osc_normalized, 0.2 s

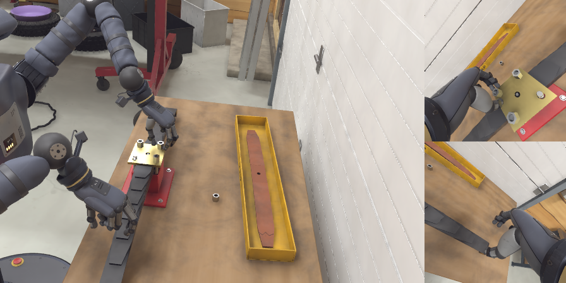R 492 -287 200, 0 0 -100, 100 0 0, 61, tips 15 9 125, 24 85 126, 6 85 126, -10 40 66, -22 39 60. L 516 150 146, 0 1 -100, -98 20 0, 27, tips 15 -26 124, 23 -67 125, 6 -67 125, -10 -41 66, -21 -39 59. Base. Camera 731 -982 892, -4 85 -53, 99 10 8

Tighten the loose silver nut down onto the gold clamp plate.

[0.000, 0.000, 0.000, 0.000, 0.000, 0.000, -0.28, 0.000, 0.000, 0.000, 0.000, 0.000, 0.000, 0.000, 0.000, 0.000, 0.000, 0.000, 0.000, 0.000, 0.000, 0.000, 0.004, -0.003, -0.002, 0.000, -0.002, 0.528, 0.44, 0.000, 0.000, 0.000, 0.000, 0.000, 0.000, 0.000, 0.000, 0.000, 0.000, 0.000, 0.000, 0.000, 0.000, 0.000, 0.000, 0.000, 0.000]
